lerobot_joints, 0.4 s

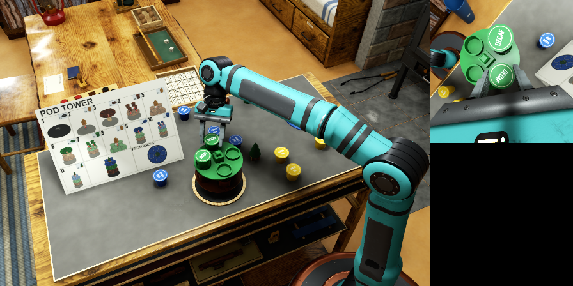R joints -17 5 88 23 99 63, 612 254 184, -31 31 -90, 71 70 0, 50. Camera -93 673 1097, 57 -35 -75, -55 -84 -2
{"j1.pos": -16.6, "j2.pos": 4.6, "j3.pos": 88.1, "j4.pos": 23.0, "j5.pos": 99.2, "j6.pos": 63.2, "grip.pos": 45}

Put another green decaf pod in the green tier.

{"j1.pos": -16.6, "j2.pos": 4.7, "j3.pos": 88.2, "j4.pos": 23.0, "j5.pos": 99.1, "j6.pos": 63.2, "grip.pos": 59}
